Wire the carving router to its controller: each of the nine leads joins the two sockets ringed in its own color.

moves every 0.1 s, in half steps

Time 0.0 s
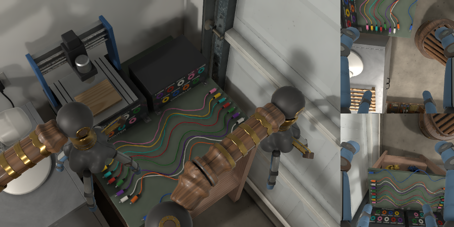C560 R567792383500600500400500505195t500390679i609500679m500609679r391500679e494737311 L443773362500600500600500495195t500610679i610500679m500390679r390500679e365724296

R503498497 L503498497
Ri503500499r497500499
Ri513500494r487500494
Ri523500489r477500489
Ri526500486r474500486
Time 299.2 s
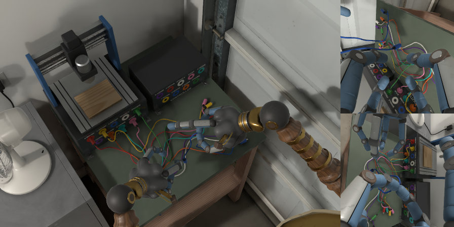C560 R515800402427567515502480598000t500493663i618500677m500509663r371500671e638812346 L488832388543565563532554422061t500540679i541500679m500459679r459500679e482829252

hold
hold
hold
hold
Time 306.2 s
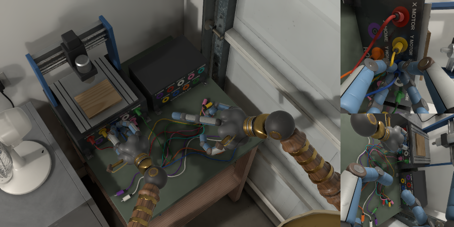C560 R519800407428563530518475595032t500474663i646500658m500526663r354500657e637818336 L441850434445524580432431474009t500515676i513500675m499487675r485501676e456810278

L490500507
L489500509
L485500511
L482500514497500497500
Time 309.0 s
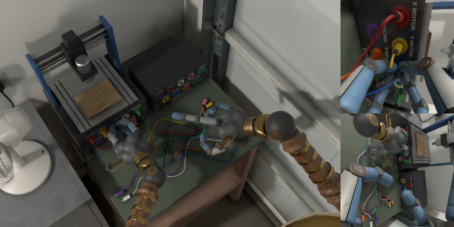C560 R519800406428563530518475595032t500474663i646500658m500526663r354500657e637818336 L440850435445524580432431474009t500515676i513499675m499487675r485501676e455809280

L494498501t500505503i506501503m501494504r495499503
L497498497t500505502i507500503m501492504r494499503
L497498497t500505502i508501503m501492504r494499503
L499498494t500506503i506500503m500496502r495500503
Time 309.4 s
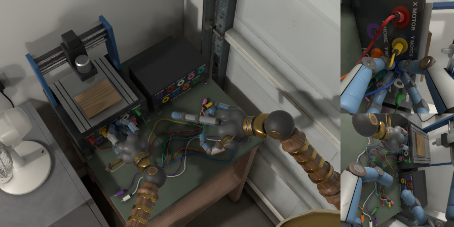C560 R519800407428563530518475595032t500474663i646500658m500526663r354500657e637818336 L440850435445524580432431474020t500518677i521500678m500479679r481500678e455809279

L511490480t500506503m500499500
L523482464t500505503m500501500r496500502
L530474454t500500501i500501500r500500499
L532466453t500498499m500501500r502500499
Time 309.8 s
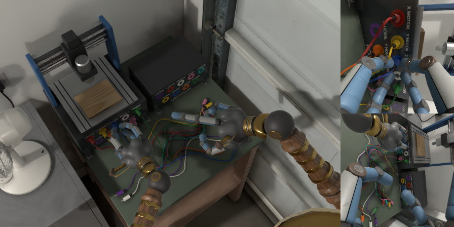C560 R518800407428563530518475595032t500474663i646500658m500526663r354500657e637818336 L445846428445524580432431474024t500523680i523500680m500479679r478500680e455813273

L532460453i498501499r502500499
L531458451i498500499
L527464451
L516478452503500501500t500501500i500500499m500498500r499500500
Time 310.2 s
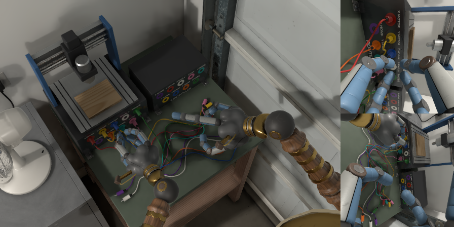C560 R519800407428563530518475595032t500474663i646500658m500526663r354500657e637818336 L451838418445524580432432474022t500521679i521500679m500479679r479500679e457819263

L497494458505498502500e505516463
L480510465506498504500
L459524472506498504500
L448532481504498505500
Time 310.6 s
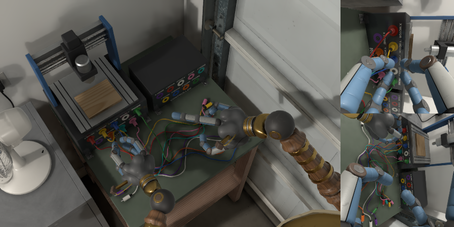C560 R519800407428563530518475595032t500474663i646500658m500526663r354500657e637818336 L445841411444520580434431471025t500522679i522500678m500478679r478500679e458822254

L455528502503498503500
L467520523
L472516532
L477514532
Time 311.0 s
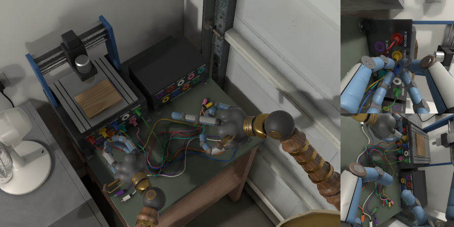C560 R519800407428563530518475595032t500474663i646500658m500526663r354500657e637818336 L437846416443519580435431470025t500522679i522500679m500477679r478500679e456820258

L478512529
L478508525
L479506522
L479504522
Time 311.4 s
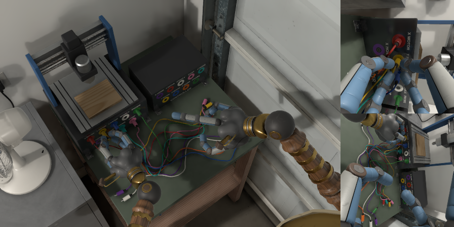C560 R519800407428563530518475595032t500474663i646500658m500526663r354500657e637818336 L434849423443519580435431470024t500522679i522500678m500478678r478500679e454817264

L479504522
L478504520
L488500512
L496498502i501499501
